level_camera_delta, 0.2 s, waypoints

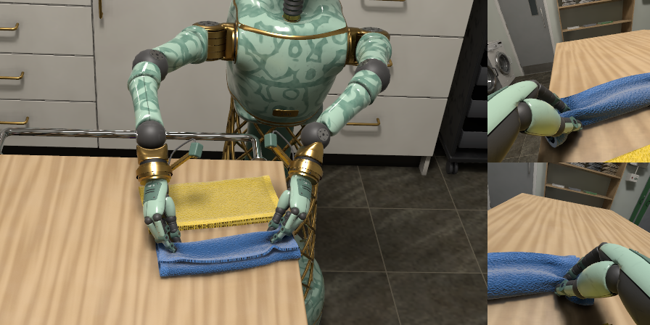R -51 993 1069, 49 82 -30, -38 -11 -92, 0, tips 14 37 105, 13 54 105, 6 37 55. L 121 993 1109, -56 78 -28, -32 11 94, 0, tips 14 -39 105, 13 -57 105, 6 -37 55. Camera 1869, 4 60 80, 100 -7 0

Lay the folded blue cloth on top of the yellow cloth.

R497502496502500500500t501518493i503482494m500500499 L503502495502500500501t500484493i502518494m500499498
